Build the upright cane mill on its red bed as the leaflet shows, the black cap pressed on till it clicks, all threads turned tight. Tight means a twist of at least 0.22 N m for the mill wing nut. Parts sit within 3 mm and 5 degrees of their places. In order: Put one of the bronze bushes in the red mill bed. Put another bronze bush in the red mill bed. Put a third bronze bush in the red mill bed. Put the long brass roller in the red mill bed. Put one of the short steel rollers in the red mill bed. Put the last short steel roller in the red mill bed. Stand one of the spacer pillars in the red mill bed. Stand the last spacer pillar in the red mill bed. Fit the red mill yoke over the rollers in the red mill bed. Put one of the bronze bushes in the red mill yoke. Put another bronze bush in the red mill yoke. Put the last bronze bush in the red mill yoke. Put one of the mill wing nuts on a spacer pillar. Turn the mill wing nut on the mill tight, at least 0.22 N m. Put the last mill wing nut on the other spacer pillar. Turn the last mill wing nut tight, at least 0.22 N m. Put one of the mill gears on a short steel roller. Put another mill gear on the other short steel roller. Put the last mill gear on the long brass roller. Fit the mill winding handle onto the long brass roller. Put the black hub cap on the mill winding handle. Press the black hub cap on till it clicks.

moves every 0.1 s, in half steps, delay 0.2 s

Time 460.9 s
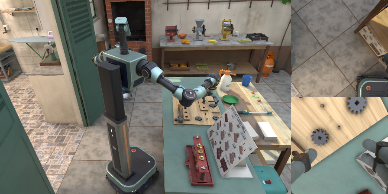C532 R621734583500600499578499438065t500458645i512541647m488540647e564682529 L450713779530590532573500432126t500575645i512426647m488426647e375684711

hold
hold
hold
hold
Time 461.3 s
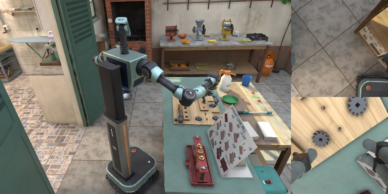C532 R622734584500600499578499438065t500458645i512541647m488540647e564682529 L450714780530590532573500432126t500575645i512426647m488426647e375684711

R517498499
R540500504
R565508506
R575522505
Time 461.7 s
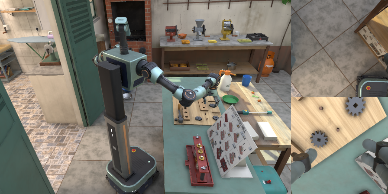C532 R625734584500600499578499438065t500458645i512541647m488540647e565686534 L450714780530590532573500432126t500575645i512426647m488426647e375684711

R562552503500498500500
R543580503
R523596501501500498500
R511598497
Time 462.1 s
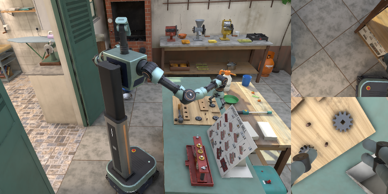C532 R638744586499600500579501438065t500458645i512541647m488540647e568693550 L450714780530590532573500432126t500575645i512426647m488426647e375684711

R503580495
R501558498
R500532500
hold
